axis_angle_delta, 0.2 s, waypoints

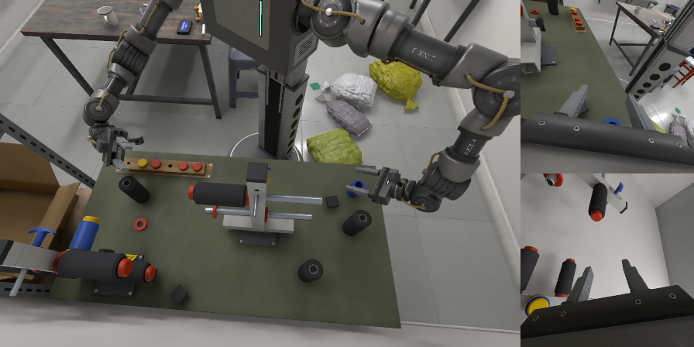R 622 -9 293, 4 92 39, -73 -24 64, 52. L 173 520 140, 10 -87 -48, -99 -13 2, 69. Base. Camera 651 505 884, -35 -29 -89, -64 77 0

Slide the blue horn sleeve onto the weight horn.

right position: 0.0 0.0 0.0
left position: -2.6 1.8 -2.7; rotation: -0.82 -0.43 -0.38 3.9
base: 0.0 0.0 0.0
